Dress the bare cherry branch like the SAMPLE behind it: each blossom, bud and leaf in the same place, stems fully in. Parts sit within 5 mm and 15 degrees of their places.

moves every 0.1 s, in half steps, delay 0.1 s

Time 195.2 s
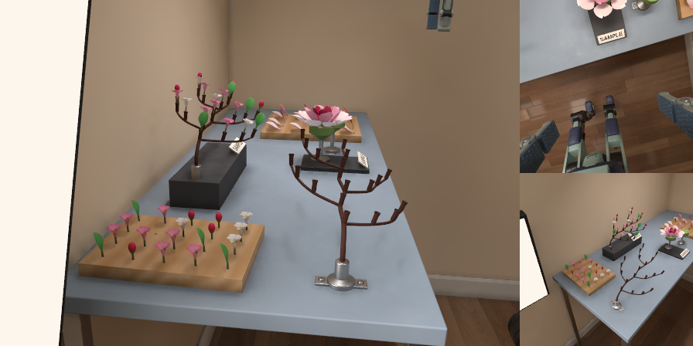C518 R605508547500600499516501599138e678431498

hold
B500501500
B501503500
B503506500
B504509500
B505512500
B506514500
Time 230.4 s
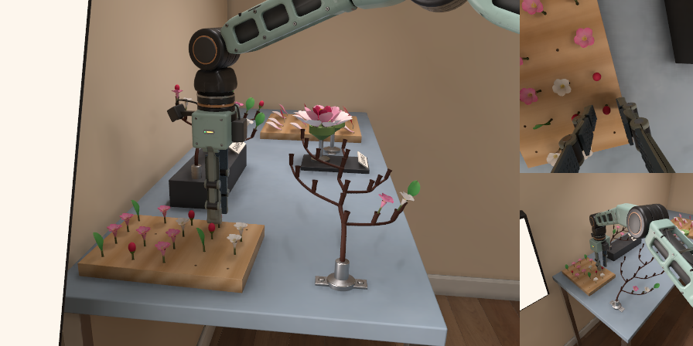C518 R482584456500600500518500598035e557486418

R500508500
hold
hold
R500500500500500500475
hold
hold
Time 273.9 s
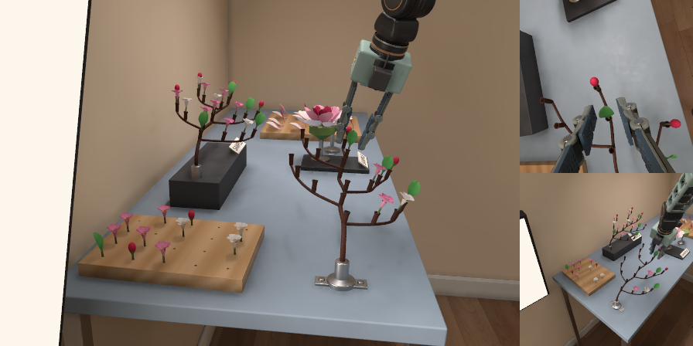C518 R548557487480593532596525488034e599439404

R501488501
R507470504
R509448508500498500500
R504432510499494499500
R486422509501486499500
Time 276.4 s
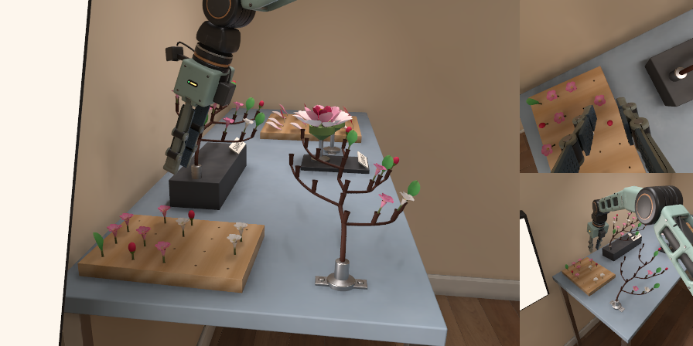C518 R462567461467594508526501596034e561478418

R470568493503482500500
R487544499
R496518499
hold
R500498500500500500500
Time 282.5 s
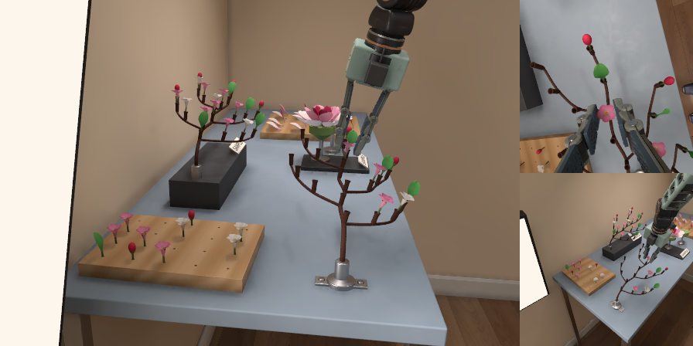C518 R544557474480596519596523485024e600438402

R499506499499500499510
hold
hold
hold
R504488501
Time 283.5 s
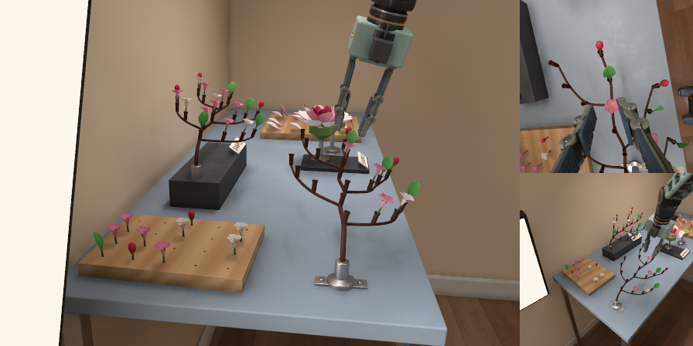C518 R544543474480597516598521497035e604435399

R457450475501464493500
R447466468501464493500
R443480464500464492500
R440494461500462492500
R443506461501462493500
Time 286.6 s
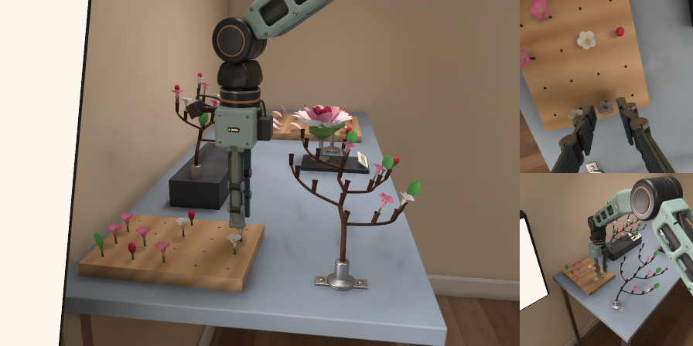C518 R493581441500600501518499598035e564468410

R500526500
R500518500
hold
R500502500
hold
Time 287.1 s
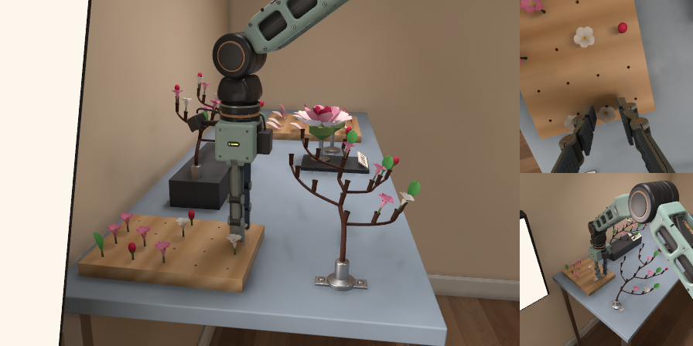C518 R493584441500600501518499598035e563469410

hold
R500500500500500500488
hold
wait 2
R500498500
R501480499
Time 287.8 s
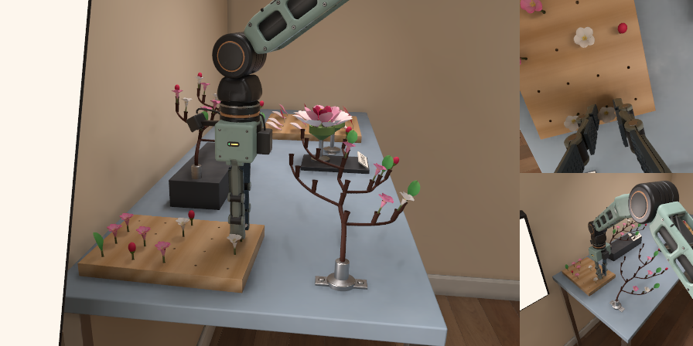C518 R493584441500600501518499598024e563469410

R503460500499502501500
R504440501497510500500
R507430507496518501500
R513432510494526503500
R520436511493532501500
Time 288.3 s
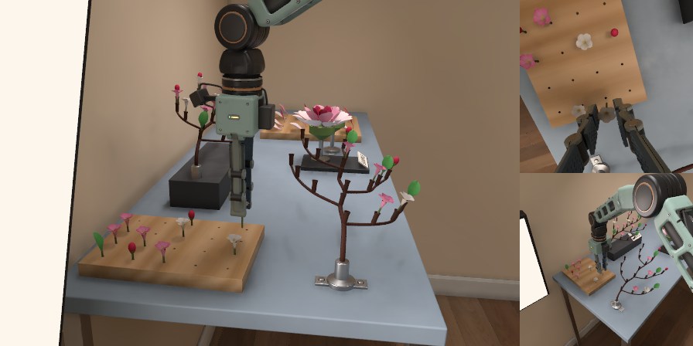C518 R494570442498600499527501596024e568462409

R524438512493536501500
R526440517493538501500
R531442519493536501500
R534444519492536503500
R537446519492536503500
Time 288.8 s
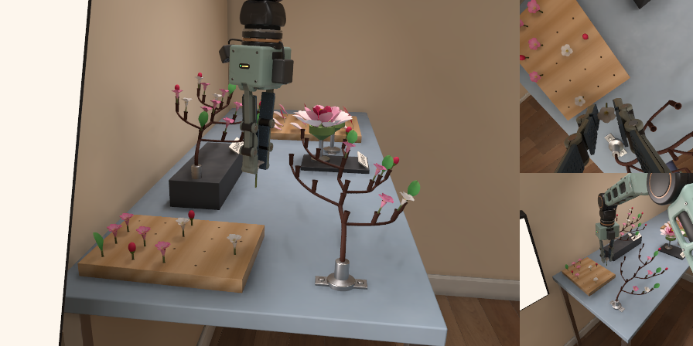C518 R501554446495600494558508581024e577453409

R541448521493536501500
R544452521493536501500
R547456518492536503500
R551460519493536501500
R555466521493536501500
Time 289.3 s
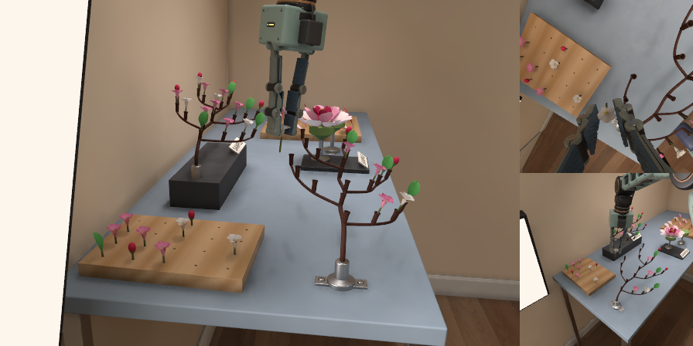C518 R513540452489599489582515556024e588445407

R557474519493536501500
R564482523493536501500
R562494522492536503500
R564506523492536503500
R561518523493536501500
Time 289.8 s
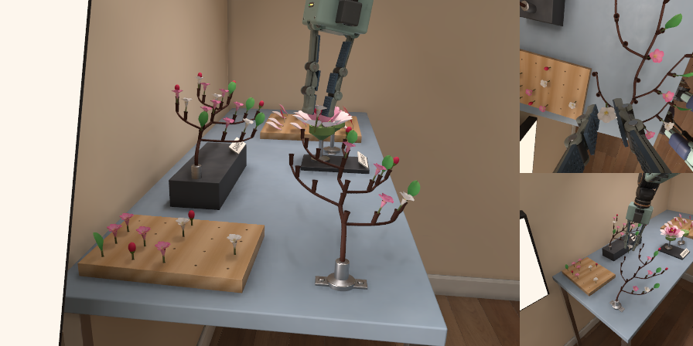C518 R531536458482598487596520520024e599439405

R557528525493536501500
R544540521493534501500
R533552515493534501500
R517556508494526500500
R506550503497514500500
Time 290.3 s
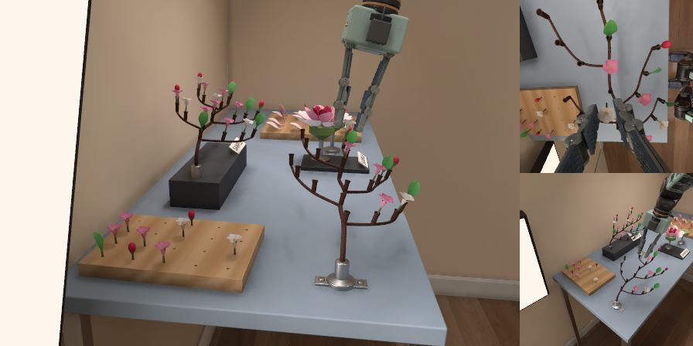C518 R542547463476596487597522488024e602439407

R500532500500506500500
hold
hold
hold
R496506499e503500506
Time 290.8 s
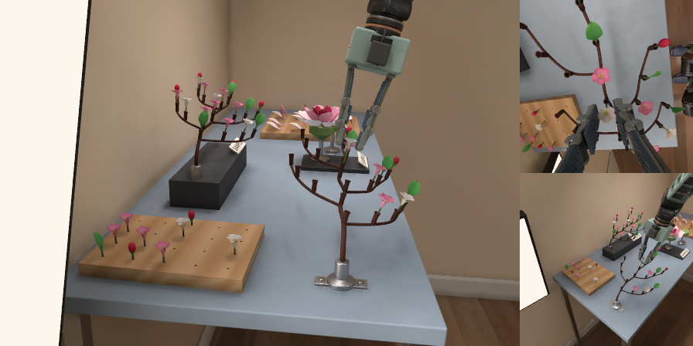C518 R542551463476596488596522486024e601439408

R494514497
R494520497
R493524496
R494524497
R496520499
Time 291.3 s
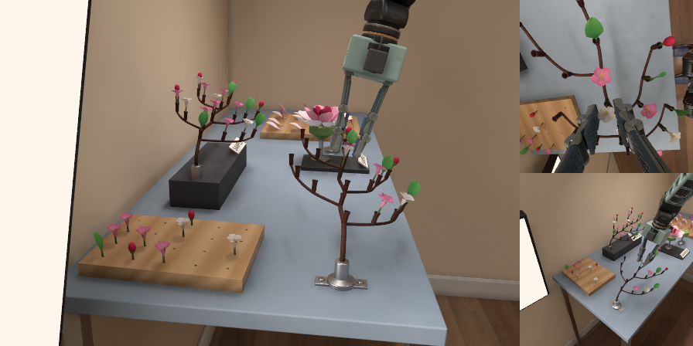C518 R541557462476596488596522486024e599441410

hold
hold
R499504499500500500510
hold
hold
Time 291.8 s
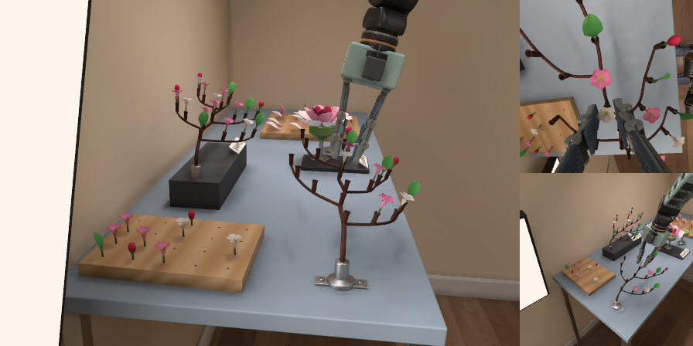C518 R541558462476596488596522486031e599441410

hold
R503494500
R506478503
R506458503
R497434497503490500500
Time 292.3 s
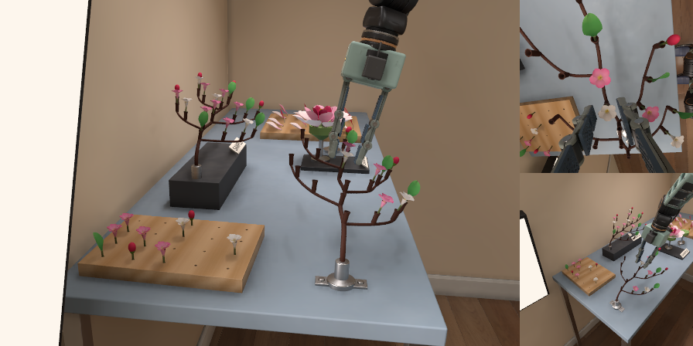C518 R541553462476596488596522486035e601440409

R484422487504478499500
R466426475507470499500
R446438467508466497500
R433456460508464497500
R427474460507464499500
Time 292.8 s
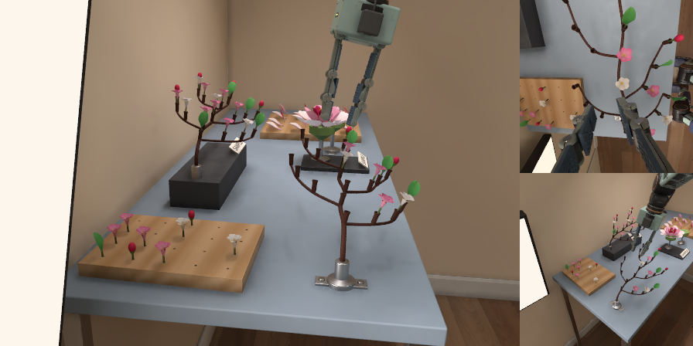C518 R532536456480597489597521511035e601437403

R422488457508464500500
R419500457508464500500
R419514457508464500500
R422522463508464500500
R422528463508464500500
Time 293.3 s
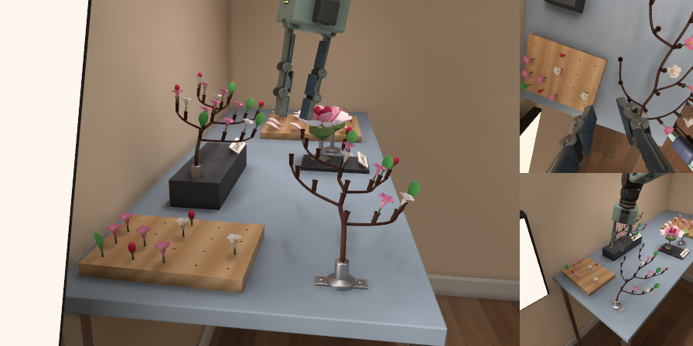C518 R511536445485598490588518544035e589443403

R420534464508464500500
R425538466508466500500
R426542467510464501500
R425544466510464501500
R427544465508464500500
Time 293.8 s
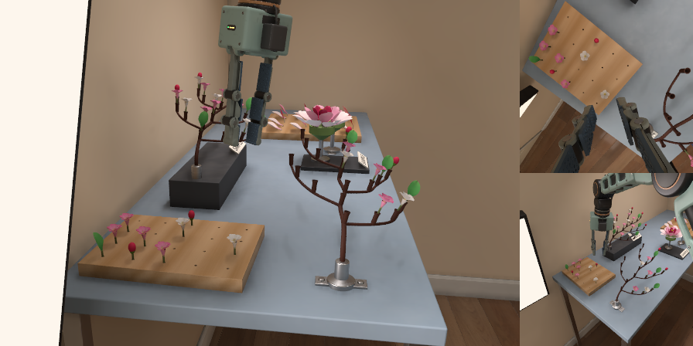C518 R490546436489599494567512573035e573454404

R432546467508464500500
R432548467510464501500
R432552467510464501500
R439558471508466500500
R446568472508466500500
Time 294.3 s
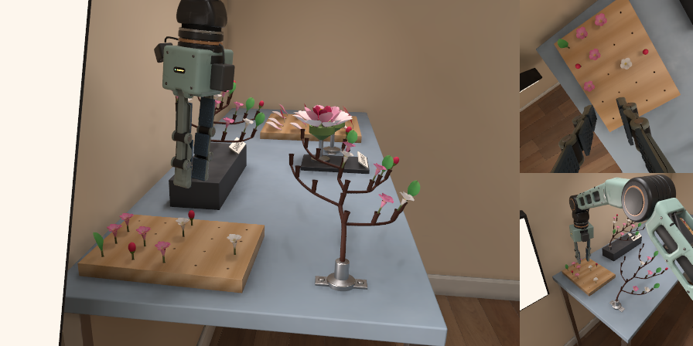C518 R470561426491600499536504593035e558471402

R454574475508466500500
R470568485507476501500
R486556495504488501500
R496528501
hold
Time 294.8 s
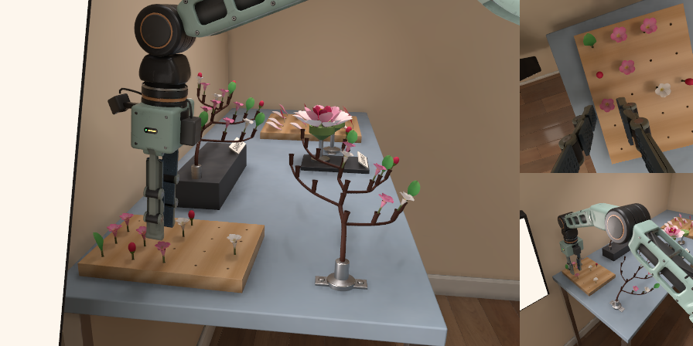C518 R463577422492600502518499598035e551483400

R500498500
hold
R500502500
R500508500
R500518503
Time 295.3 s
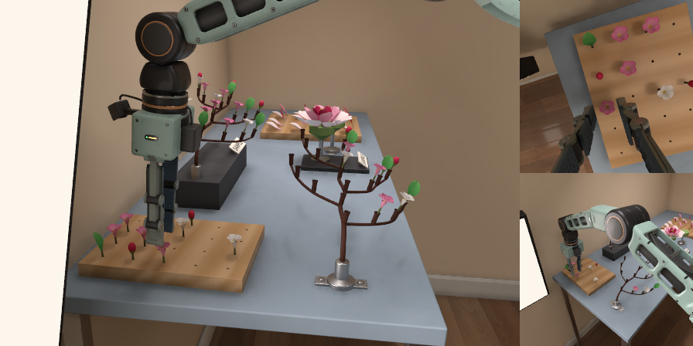C518 R463577422491600502518499598035e551483400

R500526503
R499528501
R500526500
R500520500
hold
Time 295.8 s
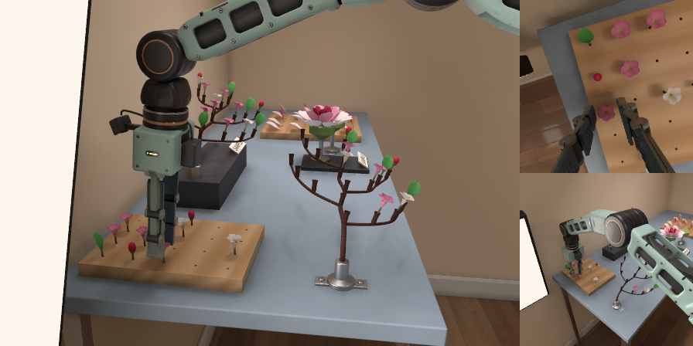C518 R463584423491600502519500598035e550486401

hold
R500500500
hold
R500500500500500500488
hold
hold
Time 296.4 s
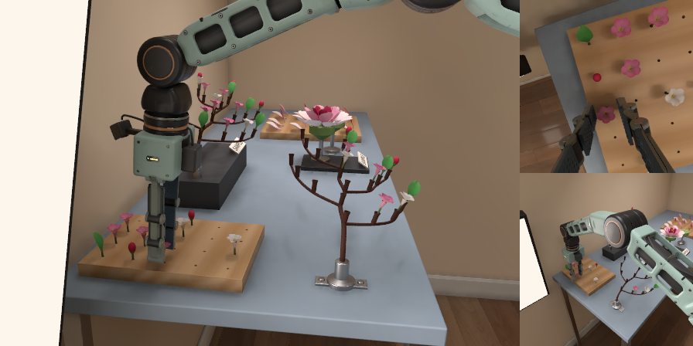C518 R463584423491600502519499598025e550486401

hold
R500498500
R500480500
R501458499
R510434501499506501500
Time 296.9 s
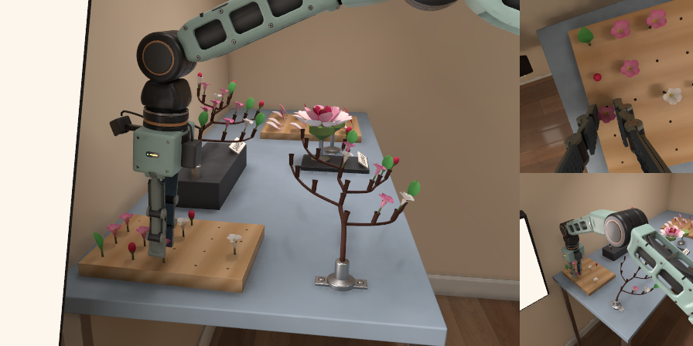C518 R463580423491600502519499598024e551484400

R520424505497514503500
R534422514496524501500
R548426516493534501500
R557432519492538503500
R561438521493538504500
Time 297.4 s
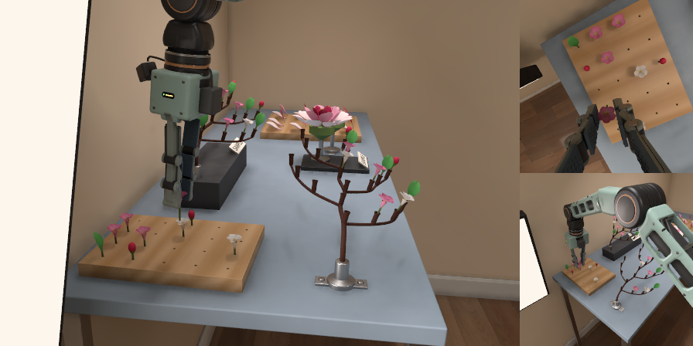C518 R473560426489599500542505591024e562465401

R567442523494538503500
R568448522493536501500
R571452525493536501500
R572456526492536503500
R574458525493538504500
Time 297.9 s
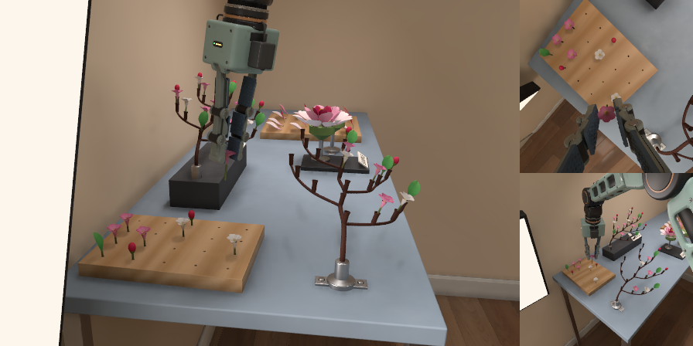C518 R494544433484599499573513567025e579448399

R577460527494538503500
R578464526493536501500
R578468529493536501500
R581472529493536501500
R584478529493538501500
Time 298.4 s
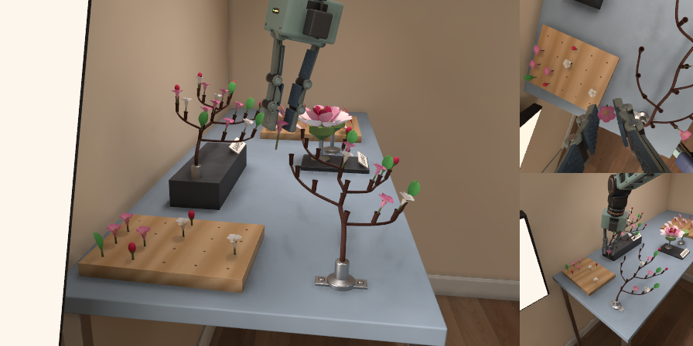C518 R516535441480598499591519537025e597437395

R584488526493536501500
R585498527493536504500
R584512526493538504500
R578530523493538501500
R564552518493536501500
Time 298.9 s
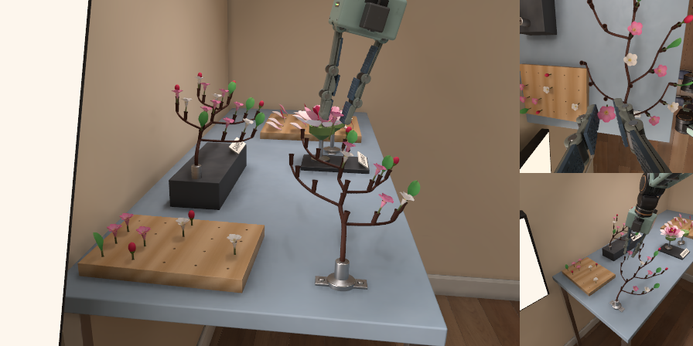C518 R537538447477597500597523505025e610432391

R547568512494532503500
R527568507496524501500
R507556501497512500500
R500532500500506500500
R500512500501502499500
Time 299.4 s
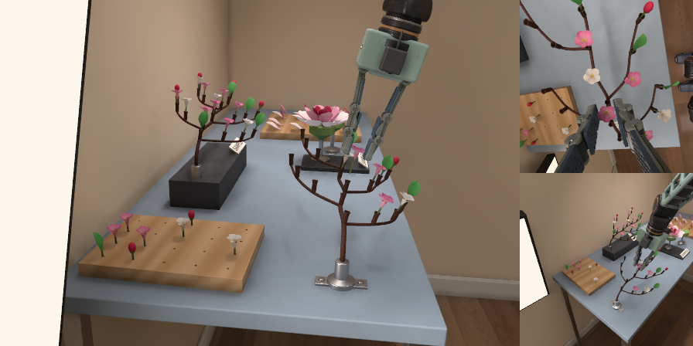C518 R543553448475597501596525485025e608433394

hold
hold
R494506500
R493512499503500500500
R493520499
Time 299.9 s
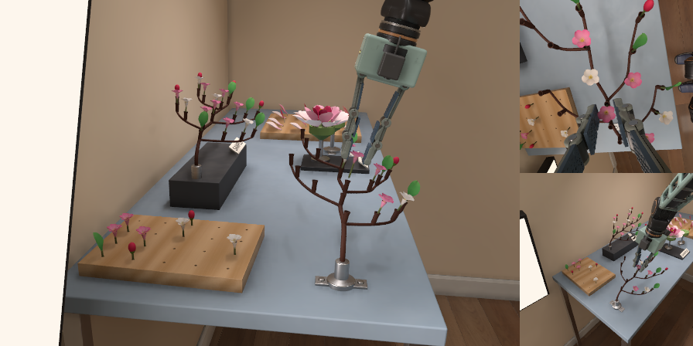C518 R542554448476597503596524486025e607433394

R494522500
R494522500
R496520499
R499512499
hold
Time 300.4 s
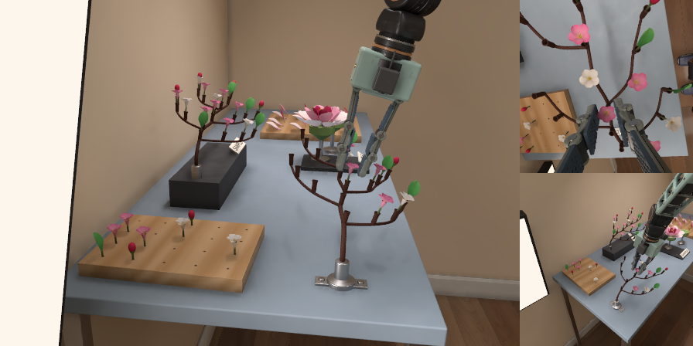C518 R541558448476597503596525486025e604434396

hold
R499506499499500499510
hold
hold
hold
hold
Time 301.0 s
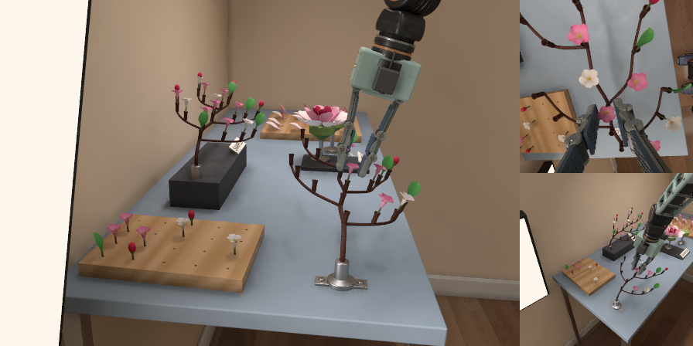C518 R541559448476597503596524486029e604435396

hold
R504488501
R507468501
R500444503503494500500
R487424504506484500500
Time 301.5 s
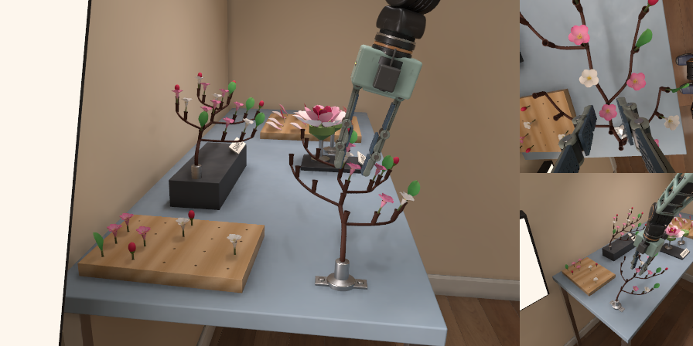C518 R542555448476597503596524486035e607433394

R465424505507474499500
R443432503507468499500
R426452501508466497500
R418468498510464498500
R412484495510464498500
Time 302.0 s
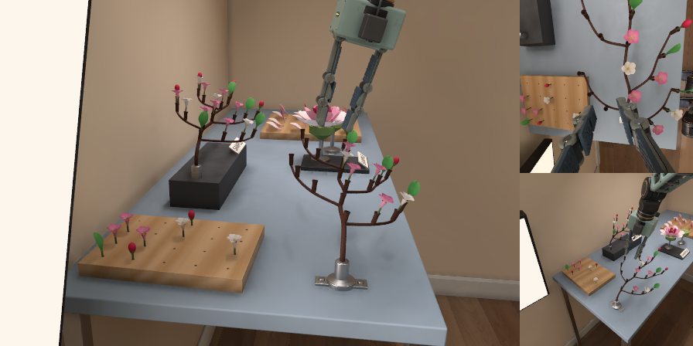C518 R528537449477597503596523514035e604434394

R409498493508464500500
R408510491510464501500
R411518488511466500500e449530523
R412522487511464500500
R415526490510464501500
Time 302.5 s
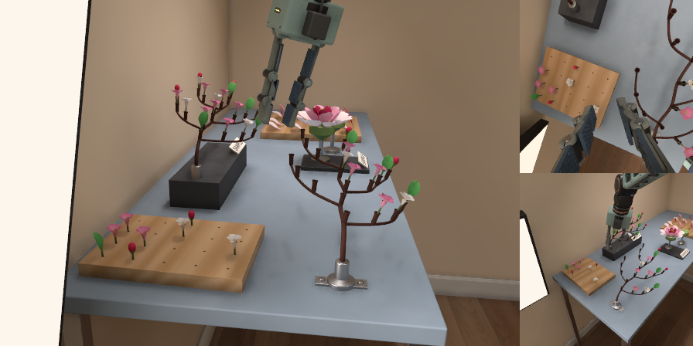C518 R504539447477597504586519548035e589442400

R415530487510464501500
R416534485511466500500
R418538484510466501500
R418540484510464501500
R419544485511464500500
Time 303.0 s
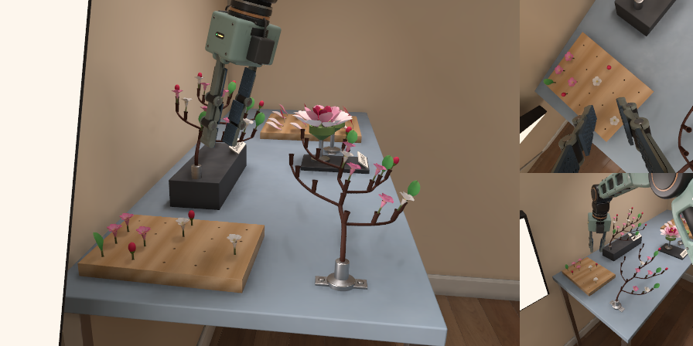C518 R481548443476597505565513575035e572456404

R423546484511464500500
R426550484508464500500
R431552485508464500500
R435562484510464501500
R443572484510466501500
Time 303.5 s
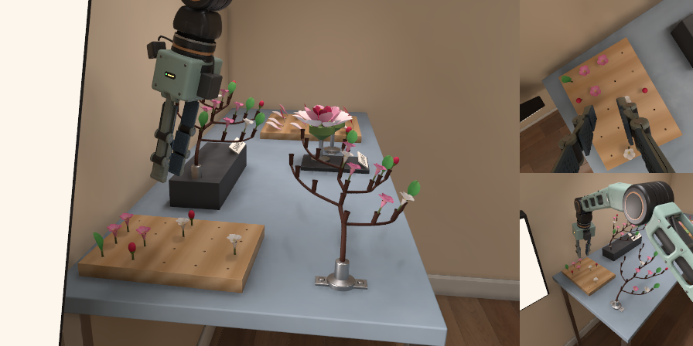C518 R459563438475597505532504595035e557476406

R460572489508472500500
R476566496507482501500
R490542499
R497518500
R500502500
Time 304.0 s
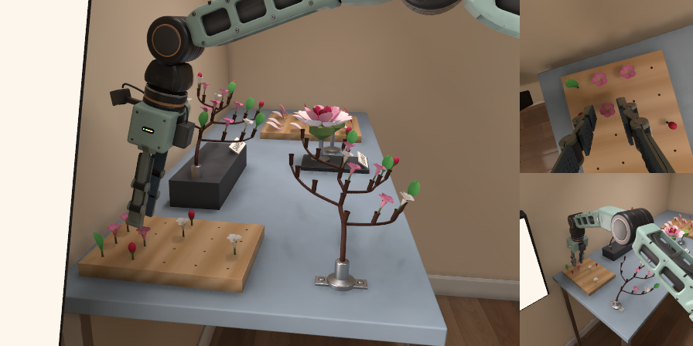C518 R453577437474596506518499598035e552487406

R500500500500500500500
hold
hold
R501508501
R500518503
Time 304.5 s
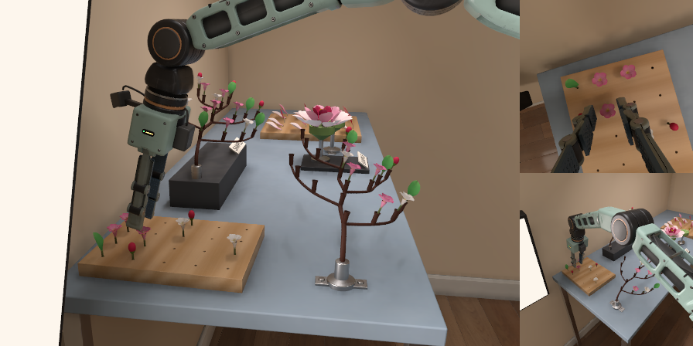C518 R453577437474596506518499598035e552487406

R500528503
R500528503
R500522500
R500518500
hold
